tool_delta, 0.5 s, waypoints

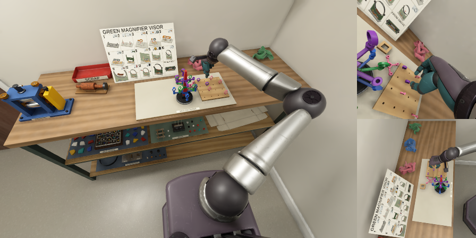R 153 521 676, 14 99 2, -20 1 98, 11, tips 15 28 124, 15 65 125, 6 43 74, -10 40 66, -21 39 59. Base. Camera 642, 0 82 57, 100 0 0

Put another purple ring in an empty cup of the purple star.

R484507551500500500499t500499500i500500500m500499500r500500500l500500500 B500500500
